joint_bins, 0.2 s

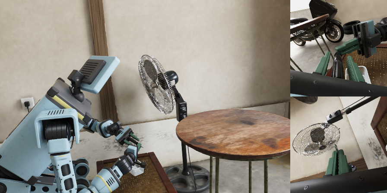R joints 45 16 -23 117 -100 29 -140, 546 -23 541, 57 82 9, -10 18 -98, 3. L joints 71 43 -53 128 -146 24 -18, 527 20 550, 50 -84 -20, -79 -36 -49, 40. Torso joints 54. Camera 333 -1392 1176, 19 95 -24, 97 -21 -8

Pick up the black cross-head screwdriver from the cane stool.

128 128 128 128 128 128 128 0 128 127 128 127 128 129 128 94 128
